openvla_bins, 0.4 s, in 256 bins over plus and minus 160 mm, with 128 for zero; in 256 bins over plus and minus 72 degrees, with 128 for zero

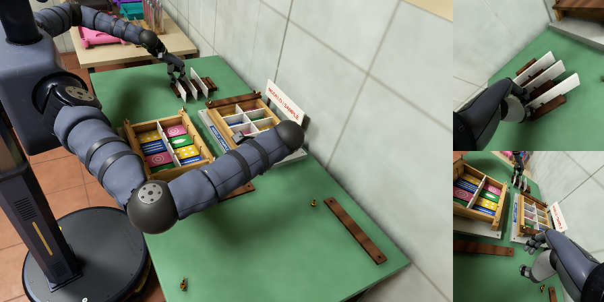R 94 39 891, -9 73 68, -3 -69 73, 30, tips 15 24 124, 24 69 125, 6 69 125, -10 40 66, -21 39 60. L -224 -313 1420, -9 73 68, -89 24 -38, 0, tips 15 -40 125, 24 -54 126, 6 -55 125, -10 -40 61, -21 -39 55. Base. Camera 801, 9 -73 -68

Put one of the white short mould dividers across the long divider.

128 128 128 128 128 128 79 128 128 128 128 128 128 128 128 128 128 128 128 128 128 128 128 126 126 128 128 128 0 128 128 128 128 128 128 128 128 128 128 127 125 127 127 127 128 128 128
